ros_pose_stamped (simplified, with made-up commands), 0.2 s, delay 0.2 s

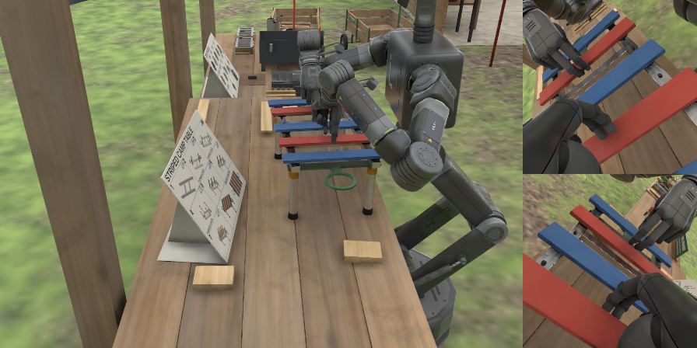R 335 30 1030, 0 2 -100, -8 100 2, 40, tips 15 18 124, 24 73 125, 6 73 125, -10 42 56, -22 42 51. L 314 262 1047, -1 10 -99, -9 99 10, 58, tips 15 -10 124, 24 -83 125, 6 -84 125, -10 -40 66, -22 -39 60. Base. Camera 507 1628 1717, 1 -86 -51, -100 0 -1
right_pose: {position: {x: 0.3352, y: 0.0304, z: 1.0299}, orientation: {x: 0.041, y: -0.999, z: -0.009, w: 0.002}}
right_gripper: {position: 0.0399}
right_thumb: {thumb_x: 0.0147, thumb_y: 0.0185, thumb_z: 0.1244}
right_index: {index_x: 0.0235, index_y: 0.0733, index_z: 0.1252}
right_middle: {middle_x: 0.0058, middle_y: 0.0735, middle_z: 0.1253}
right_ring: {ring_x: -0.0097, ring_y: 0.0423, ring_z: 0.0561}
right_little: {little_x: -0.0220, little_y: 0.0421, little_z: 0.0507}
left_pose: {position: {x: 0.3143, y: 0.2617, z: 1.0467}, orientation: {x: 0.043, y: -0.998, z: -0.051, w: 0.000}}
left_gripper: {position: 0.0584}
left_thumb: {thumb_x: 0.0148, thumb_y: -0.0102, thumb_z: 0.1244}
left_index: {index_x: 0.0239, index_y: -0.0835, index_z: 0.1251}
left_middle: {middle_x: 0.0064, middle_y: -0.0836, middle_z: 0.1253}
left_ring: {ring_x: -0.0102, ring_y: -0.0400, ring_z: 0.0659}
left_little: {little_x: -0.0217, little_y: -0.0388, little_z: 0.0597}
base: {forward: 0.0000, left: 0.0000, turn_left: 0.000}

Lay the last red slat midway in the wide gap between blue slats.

right_pose: {position: {x: 0.3355, y: 0.0280, z: 1.0270}, orientation: {x: 0.045, y: -0.999, z: -0.017, w: -0.003}}
right_gripper: {position: 0.0255}
right_thumb: {thumb_x: 0.0160, thumb_y: 0.0355, thumb_z: 0.1212}
right_index: {index_x: 0.0227, index_y: 0.0646, index_z: 0.1234}
right_middle: {middle_x: 0.0055, middle_y: 0.0651, middle_z: 0.1232}
right_ring: {ring_x: -0.0098, ring_y: 0.0421, ring_z: 0.0564}
right_little: {little_x: -0.0216, little_y: 0.0417, little_z: 0.0510}
left_pose: {position: {x: 0.3143, y: 0.2615, z: 1.0467}, orientation: {x: 0.042, y: -0.998, z: -0.051, w: 0.001}}
left_gripper: {position: 0.0588}
left_thumb: {thumb_x: 0.0147, thumb_y: -0.0103, thumb_z: 0.1244}
left_index: {index_x: 0.0239, index_y: -0.0836, index_z: 0.1250}
left_middle: {middle_x: 0.0064, middle_y: -0.0837, middle_z: 0.1251}
left_ring: {ring_x: -0.0103, ring_y: -0.0400, ring_z: 0.0658}
left_little: {little_x: -0.0215, little_y: -0.0388, little_z: 0.0598}
